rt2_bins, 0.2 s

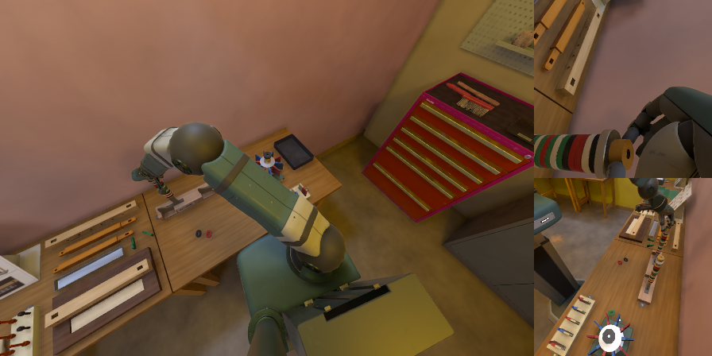R 583 470 294, 48 -11 -87, 24 97 1, 12, tips 18 27 106, 18 65 107, 7 44 70. Base. Camera 5 150 978, 51 -18 -84, -33 -94 0

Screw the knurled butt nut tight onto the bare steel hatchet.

0 126 128 127 144 178 73 255 128 129 128 128 127 128 128 128 127 128 128 128
